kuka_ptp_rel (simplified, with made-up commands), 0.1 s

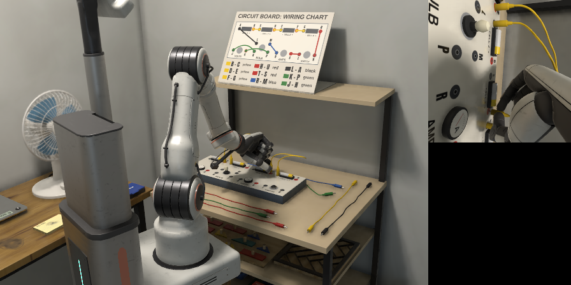R joints -36 18 125 -128 37 69, 632 227 807, 57 -51 -64, 67 75 0, 0, tips 24 53 155, 26 79 157, 9 64 89, -14 61 80, -31 59 72. Torso joints 380. Camera -537 -967 1519, 56 75 -34, 79 -61 -5

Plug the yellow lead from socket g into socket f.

PTP_REL {A1 -0.01, A2 0.08, A3 0.02, A4 -0.14, A5 0.06, A6 0.14}
SET_thumb({thumb_x 0.0, thumb_y 2.0, thumb_z -1.0})
SET_index({index_x 0.0, index_y -1.0, index_z 0.1})
